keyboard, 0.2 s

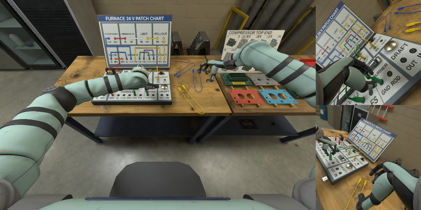R 230 354 431, -35 93 -12, -34 0 94, 36, tips 12 6 95, 13 73 95, 5 36 63. L -69 480 461, 0 100 0, 0 0 -100, 14, tips 13 -26 104, 20 -54 105, 6 -52 105. Base. Head 0 49. Camera 571, 0 81 58, 100 0 0

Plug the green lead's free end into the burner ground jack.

L> x8 thumb 0 -2 0 index 0 3 0 middle 0 3 0
